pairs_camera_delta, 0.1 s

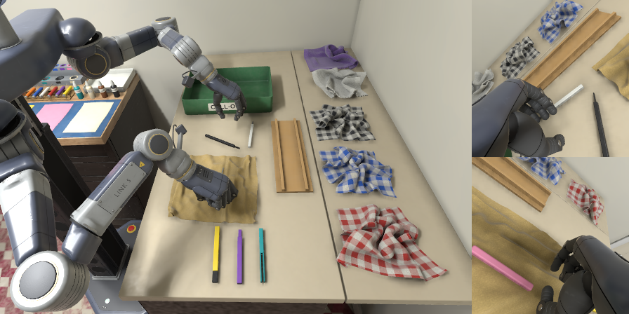R -49 117 761, 7 72 69, 99 4 -13, 12, tips 17 28 107, 18 67 108, 7 44 74, -10 40 66, -22 39 59. L -20 -135 952, 6 72 70, -98 -8 17, 31, tips 15 -24 125, 21 -69 125, 4 -70 125, -12 -70 121, -28 -72 109. Base. Camera 641, -7 -72 -70

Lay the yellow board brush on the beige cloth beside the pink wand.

R: position x=-1 y=+28 z=-34 rotation rx=-0.2 ry=-2.2 rz=-2.0 grip=+1 thumb thumb_x=+0 thumb_y=+0 thumb_z=+0 index index_x=+0 index_y=+0 index_z=+0 middle middle_x=+0 middle_y=+0 middle_z=+0 ring ring_x=+0 ring_y=+0 ring_z=+0 little little_x=+0 little_y=+0 little_z=+0 | L: position x=+0 y=+0 z=+0 rotation rx=+0.1 ry=+0.0 rz=+0.0 grip=+1 thumb thumb_x=+0 thumb_y=+0 thumb_z=+0 index index_x=+0 index_y=-1 index_z=+0 middle middle_x=+0 middle_y=+0 middle_z=+0 ring ring_x=+0 ring_y=+0 ring_z=+0 little little_x=+0 little_y=+0 little_z=+0
